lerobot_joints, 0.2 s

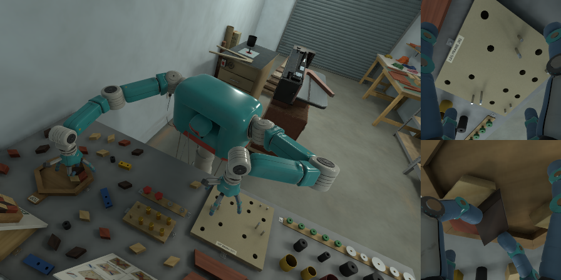R joints 73 40 -66 48 -97 85 -22, 609 -321 51, 0 -1 -100, -73 -68 0, 27, tips 0 -21 111, 76 0 122, 0 20 111, -76 0 122. L joints 87 81 -68 118 -73 93 -33, 389 308 238, 0 0 -100, 0 -100 0, 126, tips 0 73 123, 73 0 123, 0 -73 123, -73 0 123. Torso joints 474. Base. Camera 833 408 893, -68 -33 -66, -57 80 19
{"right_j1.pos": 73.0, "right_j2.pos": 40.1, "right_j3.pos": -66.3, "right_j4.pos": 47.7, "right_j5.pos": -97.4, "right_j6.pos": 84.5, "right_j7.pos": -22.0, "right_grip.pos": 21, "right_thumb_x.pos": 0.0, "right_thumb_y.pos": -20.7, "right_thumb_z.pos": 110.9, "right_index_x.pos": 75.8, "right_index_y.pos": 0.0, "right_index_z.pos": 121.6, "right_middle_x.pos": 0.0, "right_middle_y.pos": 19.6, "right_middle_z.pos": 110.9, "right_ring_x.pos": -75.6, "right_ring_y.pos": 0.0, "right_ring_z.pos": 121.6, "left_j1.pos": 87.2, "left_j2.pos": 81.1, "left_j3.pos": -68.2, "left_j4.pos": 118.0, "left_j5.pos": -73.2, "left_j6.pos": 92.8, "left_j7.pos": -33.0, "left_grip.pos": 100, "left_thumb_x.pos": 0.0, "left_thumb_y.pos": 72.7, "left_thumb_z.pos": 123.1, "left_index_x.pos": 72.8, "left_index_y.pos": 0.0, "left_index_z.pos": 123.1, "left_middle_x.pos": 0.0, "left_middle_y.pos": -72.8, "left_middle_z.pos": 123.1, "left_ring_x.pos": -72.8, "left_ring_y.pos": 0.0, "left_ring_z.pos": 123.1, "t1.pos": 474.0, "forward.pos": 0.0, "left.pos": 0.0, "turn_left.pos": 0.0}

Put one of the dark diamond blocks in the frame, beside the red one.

{"right_j1.pos": 72.8, "right_j2.pos": 39.7, "right_j3.pos": -66.5, "right_j4.pos": 47.3, "right_j5.pos": -97.6, "right_j6.pos": 84.1, "right_j7.pos": -22.0, "right_grip.pos": 9, "right_thumb_x.pos": 0.0, "right_thumb_y.pos": -9.4, "right_thumb_z.pos": 103.6, "right_index_x.pos": 75.9, "right_index_y.pos": 0.0, "right_index_z.pos": 121.5, "right_middle_x.pos": 0.0, "right_middle_y.pos": 3.7, "right_middle_z.pos": 100.8, "right_ring_x.pos": -76.3, "right_ring_y.pos": 0.0, "right_ring_z.pos": 121.7, "left_j1.pos": 87.3, "left_j2.pos": 81.1, "left_j3.pos": -68.2, "left_j4.pos": 118.0, "left_j5.pos": -73.2, "left_j6.pos": 92.8, "left_j7.pos": -33.0, "left_grip.pos": 100, "left_thumb_x.pos": 0.0, "left_thumb_y.pos": 72.7, "left_thumb_z.pos": 123.1, "left_index_x.pos": 72.8, "left_index_y.pos": 0.0, "left_index_z.pos": 123.1, "left_middle_x.pos": 0.0, "left_middle_y.pos": -72.8, "left_middle_z.pos": 123.1, "left_ring_x.pos": -72.8, "left_ring_y.pos": 0.0, "left_ring_z.pos": 123.1, "t1.pos": 474.0, "forward.pos": 0.0, "left.pos": 0.0, "turn_left.pos": 0.0}
